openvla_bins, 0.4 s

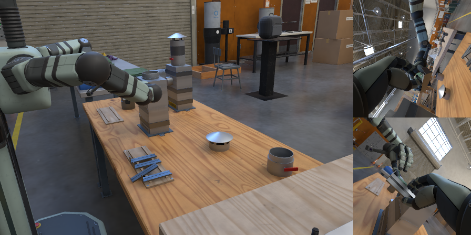R -169 -92 1165, -28 46 84, -21 -88 42, 20, tips 13 22 104, 20 55 106, 5 55 105, -9 36 46. L -233 -118 1161, 77 63 -11, -26 46 85, 18, tips 13 -24 105, 20 -54 106, 6 -55 106, -8 -33 55. Base. Camera 521, -4 -94 -34

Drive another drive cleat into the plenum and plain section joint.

128 128 128 128 128 128 18 128 128 128 128 128 128 128 128 128 128 128 128 148 145 126 129 129 125 58 128 128 128 128 128 128 128 128 128 128 128 128 128 128 128
